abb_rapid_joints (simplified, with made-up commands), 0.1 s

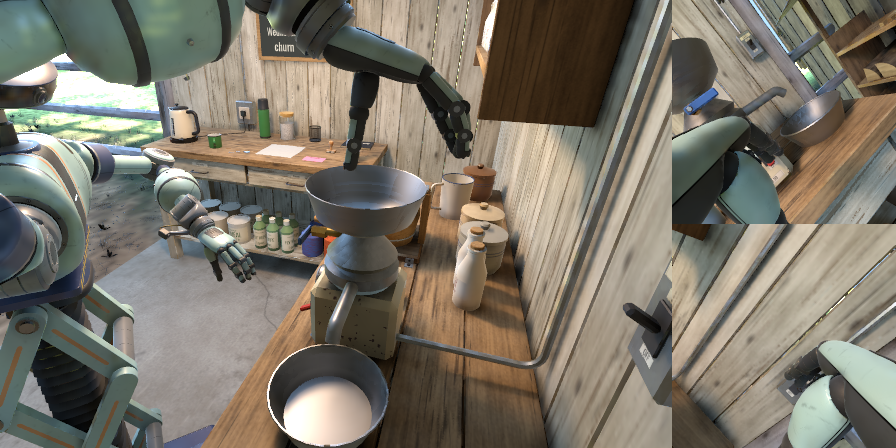R joints -3 133 22 87 96 -74 45, 512 -503 1423, 11 -19 -98, 83 -53 19, 96, tips 15 -12 123, 21 106 124, 4 106 125, -13 107 122. L joints 67 48 -93 135 -155 33 -136, 391 -10 982, 20 -36 -91, -37 83 -41, 96, tips 15 12 123, 21 -106 124, 4 -106 125, -13 -107 122. Torso joints 463. Camera 255 -834 1543, 42 79 -46, 89 -46 1
T_ROB_R: MoveAbsJ [-2.6,133.2,22.1,87.5,96.1,-73.9,44.9], v10, fine, tool0;
T_ROB_R: g_MoveTo 96.0;
T_ROB_R: Set_thumb [14.9,-12.0,123.1];
T_ROB_R: Set_index [21.1,105.7,124.2];
T_ROB_R: Set_middle [4.0,106.4,125.3];
T_ROB_R: Set_ring [-12.5,106.7,121.6];
T_ROB_L: MoveAbsJ [67.0,48.4,-93.2,134.6,-155.1,33.3,-136.2], v10, fine, tool0;
T_ROB_L: g_MoveTo 96.0;
T_ROB_L: Set_thumb [15.0,12.2,123.0];
T_ROB_L: Set_index [21.1,-105.7,124.2];
T_ROB_L: Set_middle [4.1,-106.3,125.0];
T_ROB_L: Set_ring [-12.5,-106.9,121.5];
Set_torso [462.9];

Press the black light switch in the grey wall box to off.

T_ROB_R: MoveAbsJ [-5.3,132.4,17.5,88.4,87.1,-68.4,54.8], v400, fine, tool0;
T_ROB_R: Set_index [21.1,105.6,124.3];
T_ROB_R: Set_ring [-12.6,106.7,121.6];
T_ROB_L: MoveAbsJ [67.1,48.3,-93.2,134.5,-154.9,33.2,-136.3], v10, fine, tool0;
T_ROB_L: Set_thumb [15.0,12.0,123.1];
T_ROB_L: Set_middle [4.2,-106.3,125.0];
